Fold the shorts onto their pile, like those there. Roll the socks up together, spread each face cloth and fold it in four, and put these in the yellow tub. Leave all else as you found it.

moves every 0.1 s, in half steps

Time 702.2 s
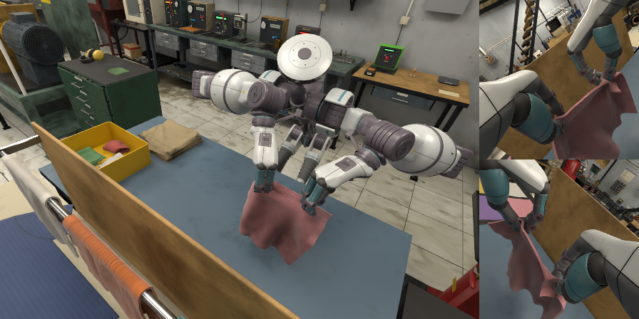C537 R525626386499600495489495401000t522552651i532570655m506568653e468599511 L554621365472595486583531545000t522451652i531431654m506436653e687622426

hold
L501500499
hold
hold
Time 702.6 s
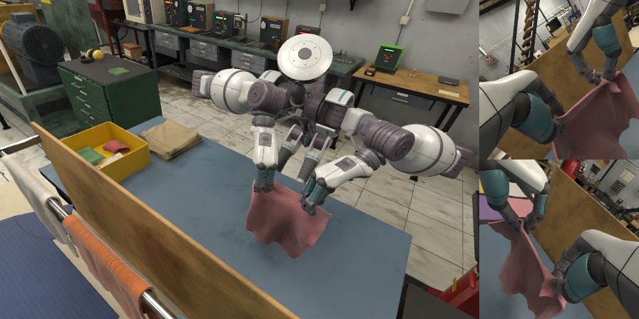C537 R525626386499600495489495401000t522552651i532570655m506568653e468599511 L554621365472595486583531545000t522451652i531431654m506436653e687622426

hold
hold
hold
hold
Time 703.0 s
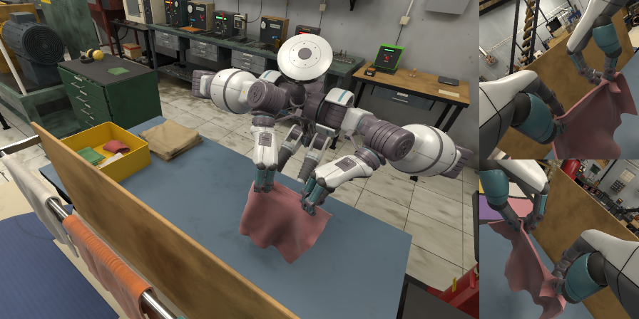C537 R525626386499600495489495401000t522552651i532570655m506568653e468599511 L554621365472595485583531545000t522451652i531431654m506436653e687622426

hold
hold
hold
hold
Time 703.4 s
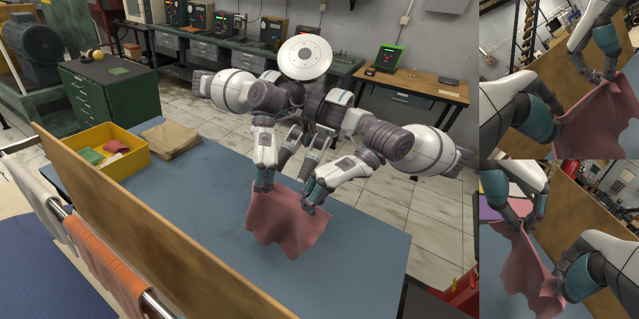C537 R525626386499600495489495401000t522552651i532570655m506568653e468599511 L554621365472595485583531545000t522451652i531431654m506436653e687622426

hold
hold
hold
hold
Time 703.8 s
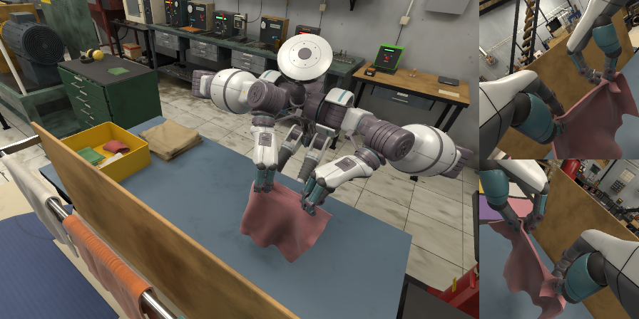C537 R525626386499600495489495401000t522552651i532570655m506568653e468599511 L554621365472595485583531545000t522451652i531431654m506436653e687622426

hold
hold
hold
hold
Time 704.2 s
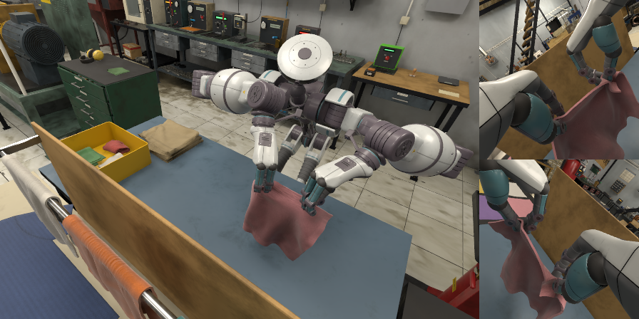C537 R525626386499600495489495401000t522552651i532570655m506568653e468599511 L554621365472595485583531545000t522451652i531431654m506436653e687622426

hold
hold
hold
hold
